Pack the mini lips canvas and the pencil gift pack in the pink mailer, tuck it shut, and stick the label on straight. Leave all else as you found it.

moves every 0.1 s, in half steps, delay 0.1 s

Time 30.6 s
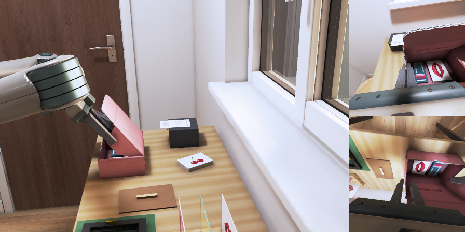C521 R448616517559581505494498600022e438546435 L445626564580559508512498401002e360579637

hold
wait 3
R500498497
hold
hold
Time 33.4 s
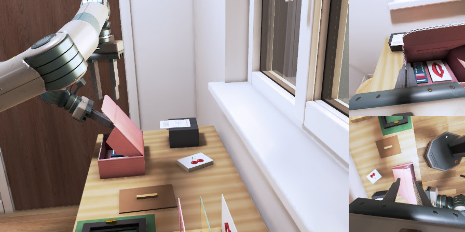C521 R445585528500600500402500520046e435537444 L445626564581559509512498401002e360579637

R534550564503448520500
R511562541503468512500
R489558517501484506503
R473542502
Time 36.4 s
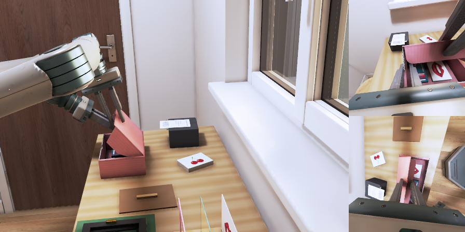C521 R448610538527596503404527491026e438543451 L445626564580559509512498401018e360579637

L451490495
L432486493e485494516
R498506499501502493500e502510504 L427484499e479490517
R485524496502502471500e499496512 L439474544e443478547
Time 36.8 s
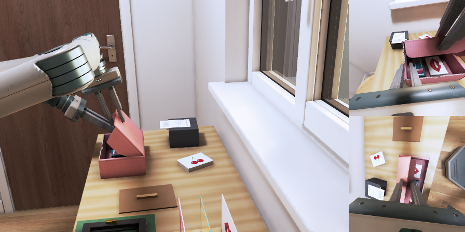C521 R448610538527596503404527491026e438543451 L437625564580559508512498401018e359579638

R469544494503502447500 L452462595e396470579
R461556495504500432500 L465460637e356472598
R461558498507500432500 L471462642e348476589
R468552498508500438500 L483474603e388482560
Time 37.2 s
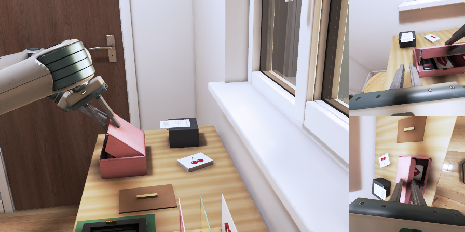C521 R444617537554584504416554492027e437542456 L429619579580559509512498401018e345575649

R474550498505500451509
R481532495501500488500
R482520494498500529515
R484506495496500558500 L500498497
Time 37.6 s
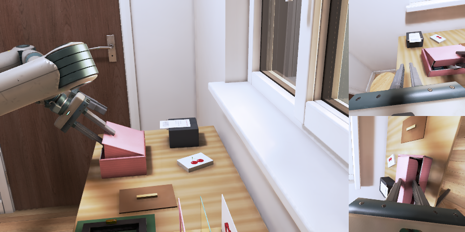C521 R440624537571570506430572494044e436545469 L428617589580559508512498401018e331572656

R482500497496500565509 L503498500503502500503
R481500498496500558500 L524498521516512499500
R478506498499500544503 L551500542532524502500
R480518497499500524500 L576504539548536504500
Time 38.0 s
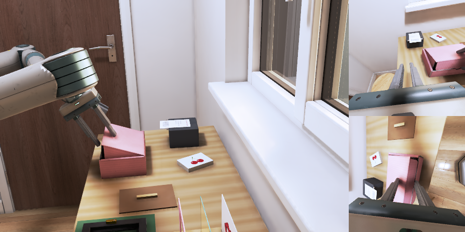C521 R437625537544590503410544492057e438546458 L430617591581559508508503400021e330572656

R481530498501498506500 L588510520556544506505e539468479
R487536497501498496500 L591514497562546505500e558464471
R490536497 L589516483563548503500e567462463
R492532497501500496500 L584518474563548503500
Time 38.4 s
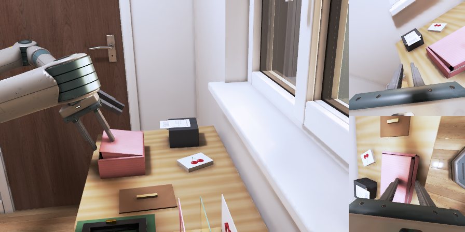C521 R435629537540592504409540492057e439550457 L445619595581559507483534408026e334567654

R497528498501500496500e501512516 L578516467563548503505
R497520498e500508513 L572514462563548503500
R498508499500500497500 L569510460563548503503
R498484499 L564506456563548503500
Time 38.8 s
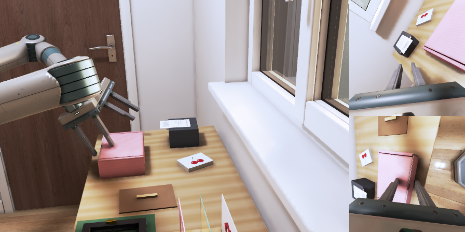C521 R434634537542591504410542492057e439551459 L459622589581558505459564435035e346561646

R498460499 L563500455562546502503
R498438499 L555494454559544502500
R497434498 L549488459554542502500e550448438
R497452498 L537486468544534501500e539454447
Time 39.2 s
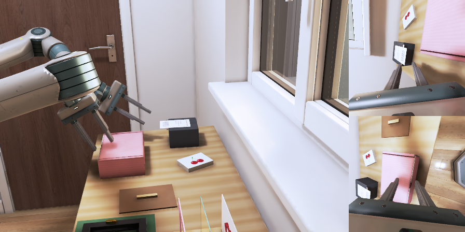C521 R434627537542591504410542492057e439548458 L470623582582558504445580475037e357553636

L526488480532524502500e526464460
L514492488517512501500e516482477
hold
hold
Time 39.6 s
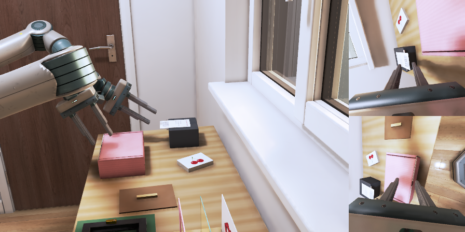C521 R434623536542591504410542492057e438545457 L474622578582558503443582497037e362546629

hold
R519492492499500507493 L513510500500502500500
R541484483499500514477 L531522499
R572474469498502526500 L544530499
R589470460497500533485 L545528497
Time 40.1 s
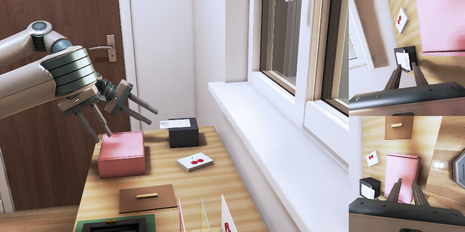C521 R437622536539592503408539492034e438545454 L476623579582558503442582498037e364547628

R600464456499500537500 L536522500
R603462455498500539489 L524512501
R599462457497500536500 L517496501
R591464461497500533494 L513484500501500498463
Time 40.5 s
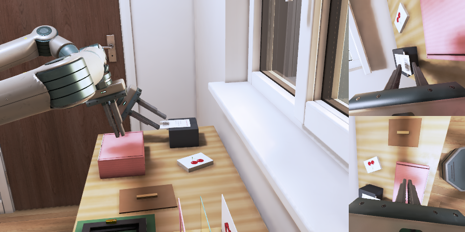C521 R453617529519598502402519491006e439548443 L484627578582558502442582498037e368551625

R570472468498500526500 L509480502
R550478478499500517500
R527488488498500509500
R511492496
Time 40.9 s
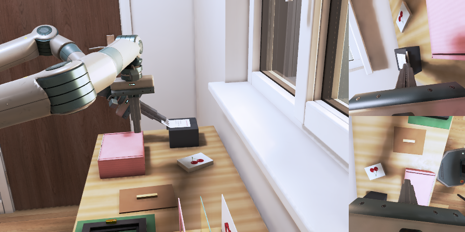C521 R467612523501600501400501491000e440551442 L486625579582557503443582499000e368550624

hold
hold
hold
L507472501
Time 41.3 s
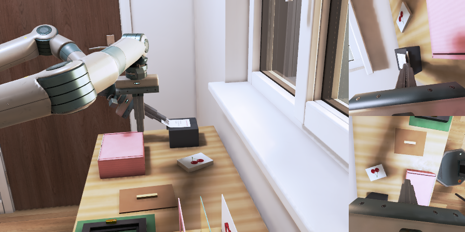C521 R468611522500600500400500491000e440551442 L486625579582557503443582499000e368550624

L516442499e502456478
L520404490e498428466
L511394476e498422460
L468418450500498500500e490436474
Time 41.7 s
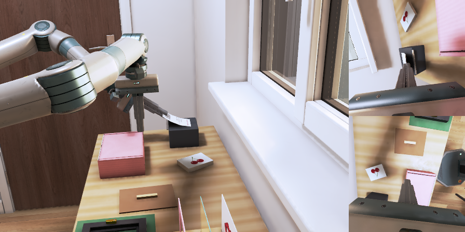C521 R468611523500600500400500491000e440550442 L488618579582557503443582499000e368544621

L421456426500496500500e487456487
L385488406500496500500e491474495
R499498504 L373500402500494500500e497480490
R502498524 L373502399e506480479
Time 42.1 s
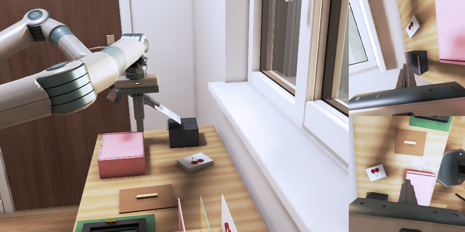C521 R468611522500600500400500491000e440551442 L478608568582557504443582498000e366534618

R506500550 L373504399500496500500e513480467
R510498581 L378502403500496500500e517478458
R513498598 L386502415e521484453
R512498590 L410500430499496502500e520484455
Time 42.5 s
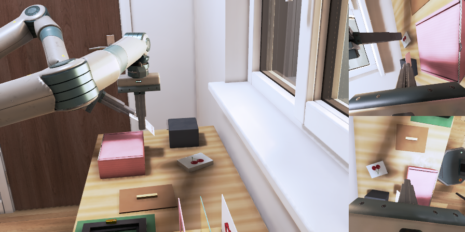C521 R469611529499600500400499491000e440551450 L457608551582557506443582496000e367530614

R507498569 L432500450e517492465
R503498538 L460502469e513496477
L481504485
L494502495500500500500
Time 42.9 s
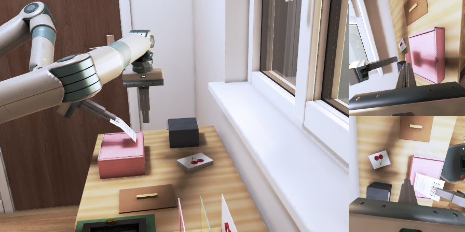C521 R471611542499600500400499491000e439551464 L444608541582557507443582495000e370528607

hold
hold
hold
hold
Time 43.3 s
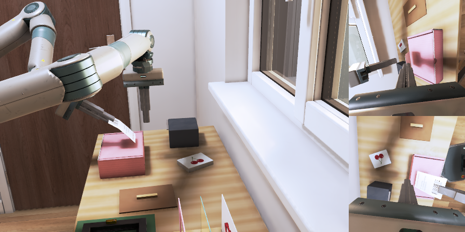C521 R471611543500600500400500491000e439551464 L444609540582557507443582495000e370528606

L500500500
L510508500
R496500499 L519518502500502500500
R486510499 L519522502
R471524498 L509522502501502498500
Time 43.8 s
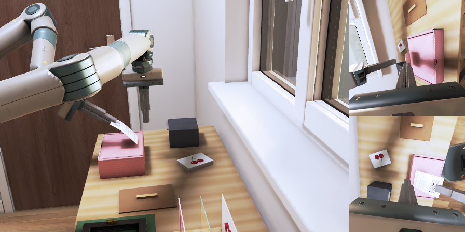C521 R471611543500600500400500491000e439551464 L446611541581558507443582495000e371529606

R450542496 L488530499
R436558494 L471540495
R438572495 L465548496
R451580495e509534485 L468552498e518538496
